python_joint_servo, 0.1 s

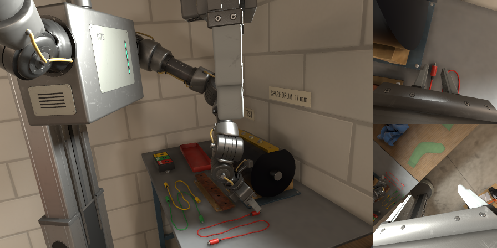R joints -34 136 37 105 -73 34 138, 476 -418 534, 0 0 -100, 0 -100 0, 110. L joints 65 -1 -127 73 -62 -46 -156, 512 125 42, 48 27 -83, 49 -87 0, 32. Torso joints 937. Base. Camera 486 -688 577, -22 94 -26, 97 21 -9
right.servo_j([-0.587, 2.368, 0.653, 1.833, -1.280, 0.586, 2.402])
right.gripper.move(0.110)
left.servo_j([1.133, -0.024, -2.223, 1.273, -1.081, -0.802, -2.728])
left.gripper.move(0.032)
torso.move(0.937)
base.move(0.000, 0.000, 0.000)

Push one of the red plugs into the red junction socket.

right.servo_j([-0.586, 2.368, 0.653, 1.834, -1.281, 0.586, 2.402])
left.servo_j([1.104, -0.034, -2.250, 1.211, -1.005, -0.779, -2.785])
